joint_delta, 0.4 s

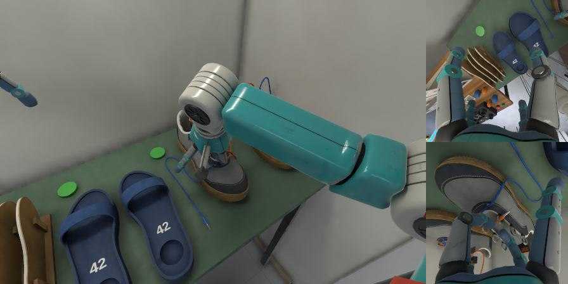R joints 7 8 -22 98 -10 -90 26, 416 -243 109, 31 -23 -92, 95 1 32, 13, tips 0 -13 111, 93 0 111, 0 13 111, -92 0 112. L joints 74 30 -69 84 -101 89 -23, 479 88 312, 0 0 -100, 0 -100 0, 126, tips 0 73 123, 73 0 123, 0 -73 123, -73 0 123. Torso joints 665. Base. Head -36 44. Camera 142 -48 463, 58 -42 -70, -59 -81 0

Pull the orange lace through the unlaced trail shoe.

R517500434487415478512501t500500500i502500498m500500500r496500496 L500500500500500500500500
